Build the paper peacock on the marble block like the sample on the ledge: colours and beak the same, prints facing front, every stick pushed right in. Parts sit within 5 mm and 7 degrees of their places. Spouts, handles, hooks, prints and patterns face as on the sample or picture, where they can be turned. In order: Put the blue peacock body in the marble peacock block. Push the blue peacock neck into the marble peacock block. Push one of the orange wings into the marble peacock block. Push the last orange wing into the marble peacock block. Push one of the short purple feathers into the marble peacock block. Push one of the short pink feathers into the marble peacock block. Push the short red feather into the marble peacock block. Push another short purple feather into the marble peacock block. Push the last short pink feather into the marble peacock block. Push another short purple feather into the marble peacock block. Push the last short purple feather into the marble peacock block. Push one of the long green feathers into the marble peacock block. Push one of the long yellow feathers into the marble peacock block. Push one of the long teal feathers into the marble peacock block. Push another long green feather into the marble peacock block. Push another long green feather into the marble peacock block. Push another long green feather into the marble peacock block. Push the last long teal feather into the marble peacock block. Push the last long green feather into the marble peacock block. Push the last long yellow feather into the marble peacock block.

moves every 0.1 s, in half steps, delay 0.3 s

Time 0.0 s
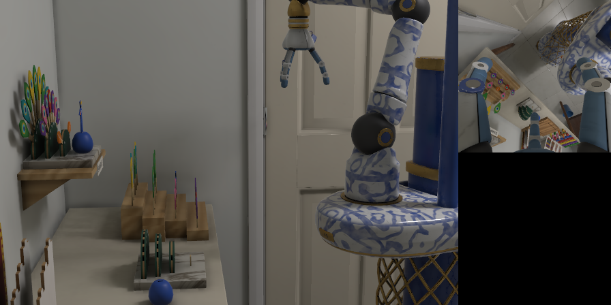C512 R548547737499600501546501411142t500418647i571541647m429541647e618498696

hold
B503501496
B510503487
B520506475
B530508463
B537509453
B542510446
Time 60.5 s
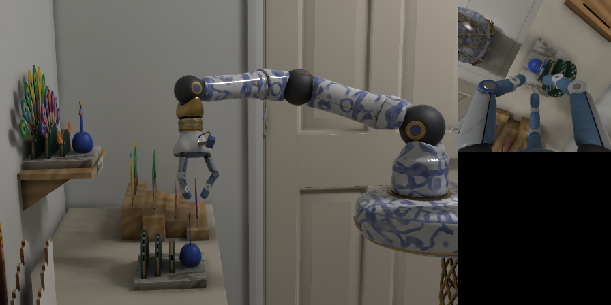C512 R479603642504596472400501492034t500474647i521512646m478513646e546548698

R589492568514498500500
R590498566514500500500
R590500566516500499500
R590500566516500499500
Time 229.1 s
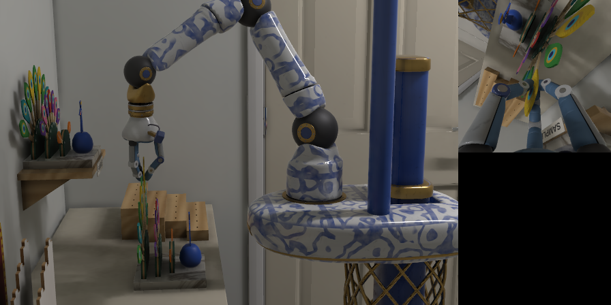C512 R446594643497600507400498492000t500491646i505503646m496504645e514495670

R501518496502502501500
R501516496
R500518493
R500522493
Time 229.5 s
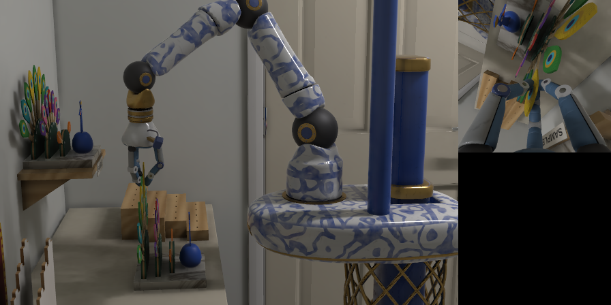C512 R446598642497600507400498495000t500491646i505503646m496504645e512496670

R499522494
R499522494
R499520494
R501518496
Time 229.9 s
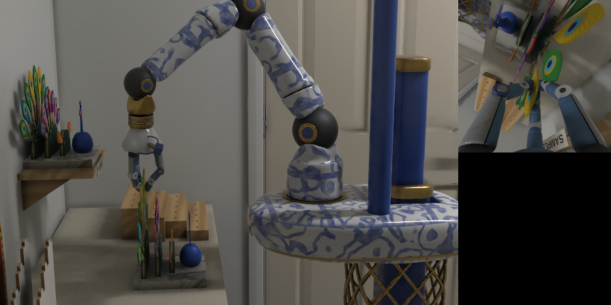C512 R446601641497600508400497495000t500491646i505503645m496504645e510497670

hold
R501508498
hold
hold
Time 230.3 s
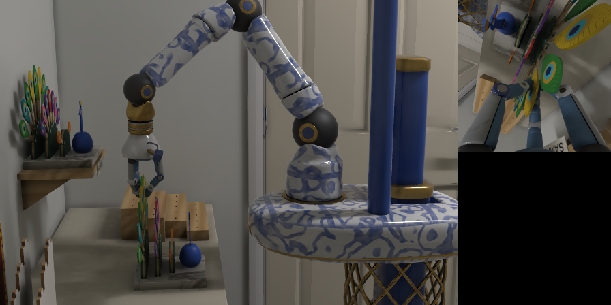C512 R446604640497600508400497495000t500491646i505503645m496504645e508498669

R500502500t500517490i480488484m520488484
R499498502t500499500i499500500m501500500
R497498500i501500500m499500500
R496494502t500499500i501500500m499500500
R498480506t500499499i501500499m499500499
R499462512t500499499i501501499m498501499
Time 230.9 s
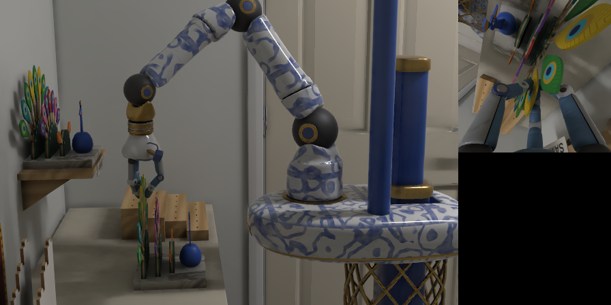C512 R446604640497600508400497495001t500489646i506504646m495504646e508498669

R500444517t500492499i508505499m491504500
R503432520498500499500t500484500i513508500m486507501
R521426519498498499500t500480501i517510501m482510502
R540424516497496498500t500481501i518510501m482510501e573468490
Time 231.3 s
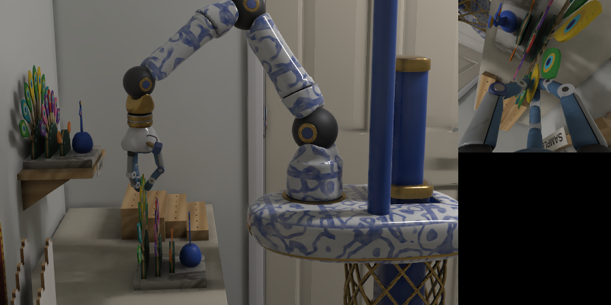C512 R446598642497600508400497495005t500487646i508505646m493505645e510497670

R559428507494496498500i515508500m485508500e585466477
R564434499494496498500
R555454495i505503500
R538476498498498496500m498501500
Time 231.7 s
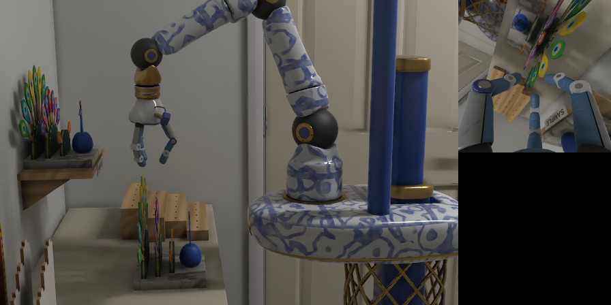C512 R452582645497600505400497493047t500465647i526515647m474515647e523491668

R519490501
hold
hold
hold
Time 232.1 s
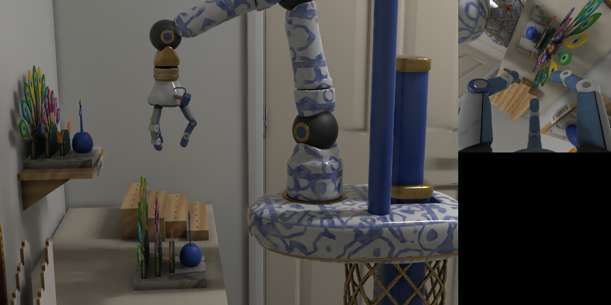C512 R462574645498600503400498491060t500462647i533519646m467519646e539486659

hold
hold
hold
hold
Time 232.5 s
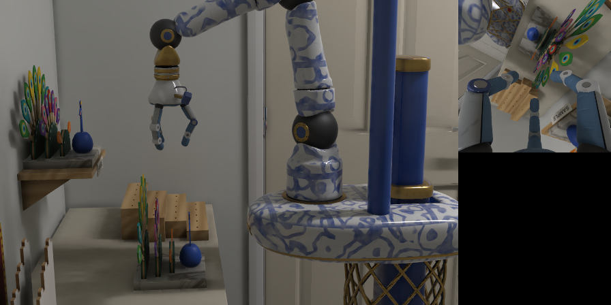C512 R462573645498600503400499491060t500462647i533519646m467519646e539486658

hold
hold
hold
hold
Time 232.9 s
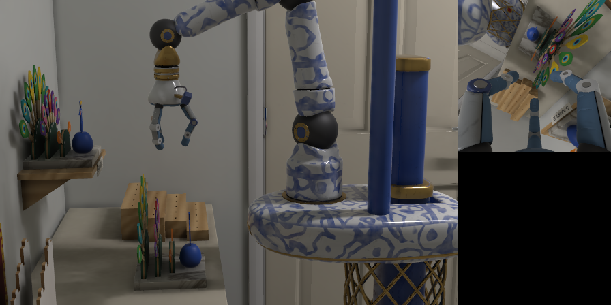C512 R462573645498600503400499491060t500462647i533519646m467519646e539486658

hold
hold
hold
hold
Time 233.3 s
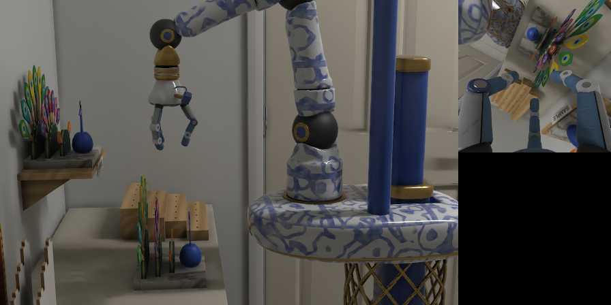C512 R462573645498600503400499491060t500462647i533519646m467519646e539486658

done
